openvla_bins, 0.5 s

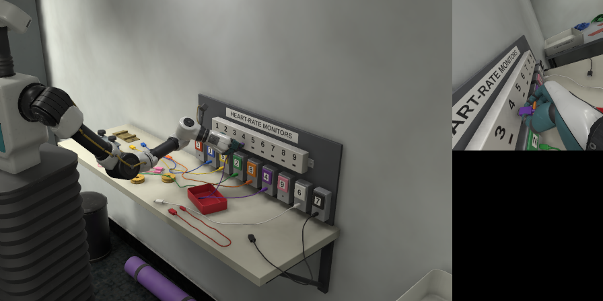R 51 -25 1948, 71 20 68, 59 36 -72, 4, tips 11 35 123, 15 62 126, 7 45 63, -10 43 56, -22 42 51. Base. Camera 1829, 1 -91 -41

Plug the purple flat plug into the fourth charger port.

129 132 129 129 129 129 0 128 128 128 128 128 128 128 128 128 128 128 128 128 128 128 128 128 128
